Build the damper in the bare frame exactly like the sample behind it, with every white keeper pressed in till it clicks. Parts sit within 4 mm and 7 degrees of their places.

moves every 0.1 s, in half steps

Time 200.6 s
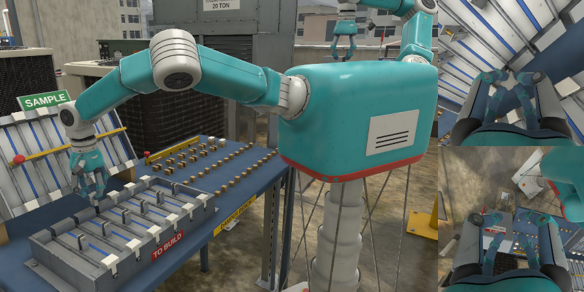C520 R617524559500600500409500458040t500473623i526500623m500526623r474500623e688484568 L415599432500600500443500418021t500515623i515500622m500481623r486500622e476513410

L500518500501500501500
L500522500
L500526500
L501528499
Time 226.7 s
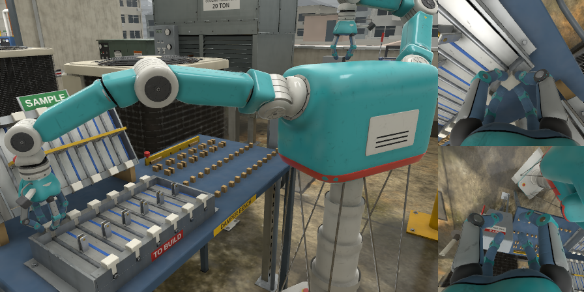C520 R617524559500600500409500458040t500473623i526500623m500526623r474500623e688484568 L398604407502600499444500417025t500518621i516500622m500480623r485500621e462526427

L500474500t500503500i502500500m500498500r498500500
L504454504t500503499i503500499m500497499r497500499
L523448528501500499500t500513501i515500500m500487500r485500501
L541458558501502499500t500522502i524500501m500479501r476500502
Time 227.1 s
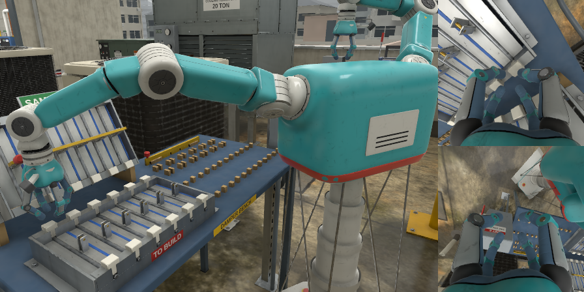C520 R617524559500600500409500458040t500473623i526500623m500526623r474500623e688484568 L401596412503600500444501417041t500527622i524500622m500473622r477500621e466519423

L553474578500504500500t500520502i523500502m500479501r476500502
L558488586499504501500t500513501i516500501
L561496589500504500500r491500500
L563498587501506499500r496500500
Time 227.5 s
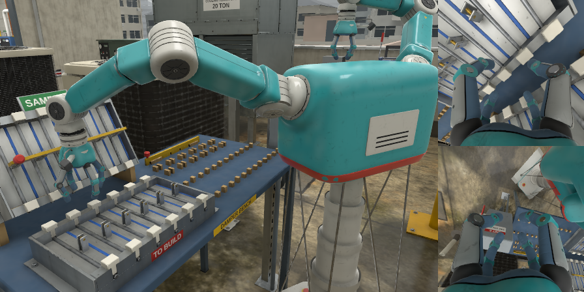C520 R617524559500600500409500458040t500473623i526500623m500526623r474500623e688484568 L413594431502600499441500419074t500544623i543500623m500456623r457500623e475509415

L563500587501506499500
L563500587500506500500
L563498587500506500500
L563498590501506499500e500500500
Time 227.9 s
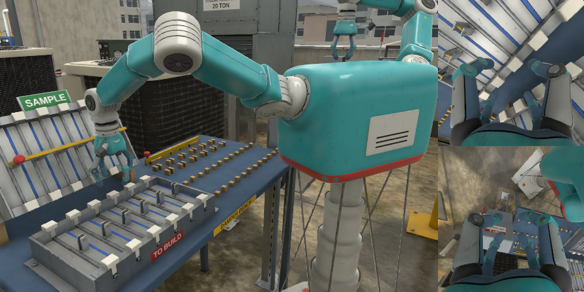C520 R617524559500600500409500458040t500473623i526500623m500526623r474500623e688484568 L425594448501600499437500422075t500544623i544500623m500456623r456500623e478505414

L563498587501506499500e494506503
L561498586500506500500
L560498587500506500500
L558498589501506499500
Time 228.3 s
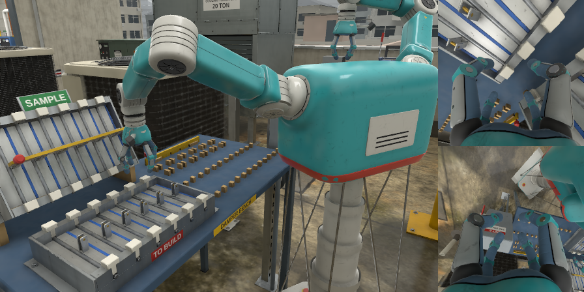C520 R617524559500600500409500458040t500473623i526500623m500526623r474500623e688484568 L440594470501600499433500426075t500544623i544500623m500456623r456500623e476507416

L553498592501506499500
L547498595500506500500
L541498597500506500500
L534498602500506500500
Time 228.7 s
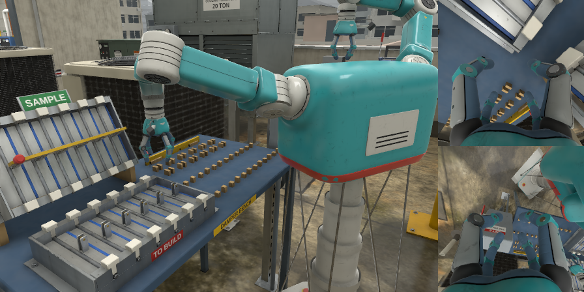C520 R617524559500600500409500458040t500473623i526500623m500526623r474500623e688484568 L450594491501600499430500429075t500544623i544500623m500456623r456500623e467513425

L526498602501506501500
L519498603501506501500
L512498605501506499500e465544586
L505498606501506499500
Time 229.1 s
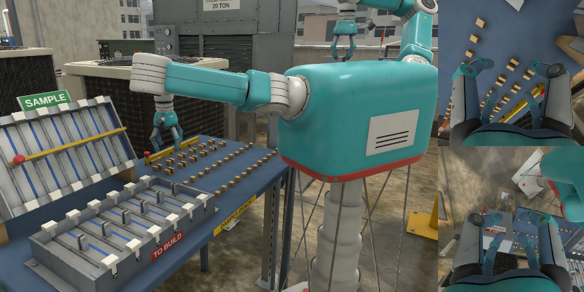C520 R617524559500600500409500458040t500473623i526500623m500526623r474500623e688484568 L453594515501600499427500432075t500544623i544500623m500456623r456500623e458524442

L499496606501506501500
L496496606501506501500
L495498605501506501500
L495498605501506501500
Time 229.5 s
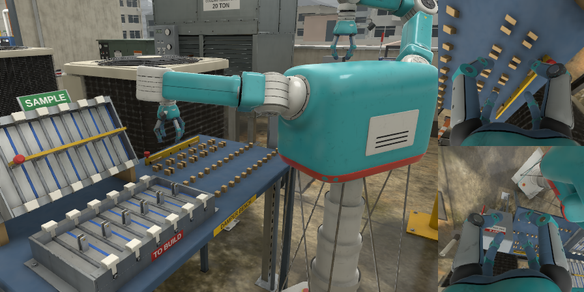C520 R617524559500600500409500458040t500473623i526500623m500526623r474500623e688484568 L452594538501600500424500435075t500544623i544500623m500456623r456500623e455532464

L493498606501506501500
L493498606500506500500
L493506603
L496518595501504501500
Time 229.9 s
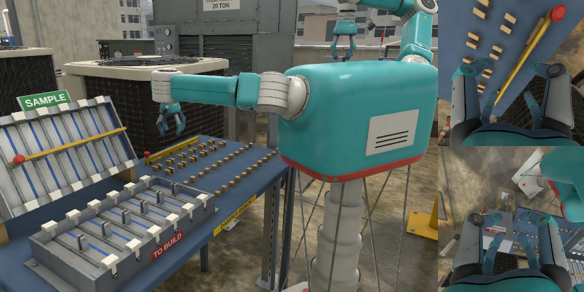C520 R617524559500600500409500458040t500473623i526500623m500526623r474500623e688484568 L451596562501600499421500438075t500544623i544500623m500456623r456500623e460537488

L496546566
L496570533
L497568508
L499548501501500501500
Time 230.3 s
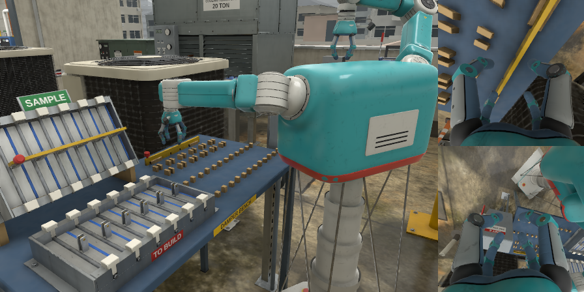C520 R617524559500600500409500458040t500473623i526500623m500526623r474500623e688484568 L450609569500600500421500439075t500544623i544500623m500456623r456500623e466545499

L500522500
L501504499
hold
hold
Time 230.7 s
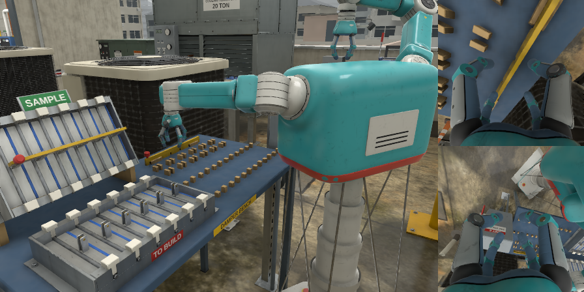C520 R617524559500600500409500458040t500473623i526500623m500526623r474500623e688484568 L450611569500600500421500439075t500544623i544500623m500456623r456500623e467546499

L501498496500516500500t500496500i496500500m500504500r504500500
L503502494500532500500t500488500i488500500m500512500r512500500
L501504496500536500500t500488500i488500500m500512500r512500500
L501506496500536500500t500488500i488500500m500512500r512500500
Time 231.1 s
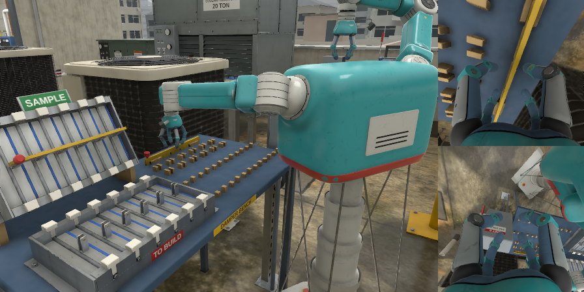C520 R617524559500600500409500458040t500473623i526500623m500526623r474500623e688484568 L450612568500600500409500458054t500533623i534500623m500466623r466500623e466547498

L500510497500536500500t500487500i488500500m500512500r512500500
L500514497501536501500t500487500i488500500m500512500r512500500
L501512499501528501500t500487500i487500500m500512500r512500500
L501506499500518500500t500487500i487500500m500512500r512500500
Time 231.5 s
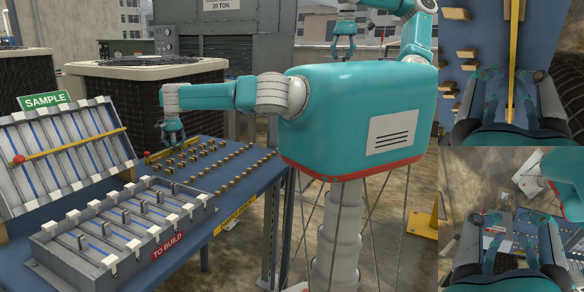C520 R617524559500600500409500458040t500473623i526500623m500526623r474500623e688484568 L450615568500600500402500479029t500520624i523500624m500477623r477500623e466548498

Li487500500m500513500r512500500
Lt500494500i493500500m500509500r511500500
Lt500501499i493500499m500507499r506500499
L501498499t500490495i487500493m500512494r510500494
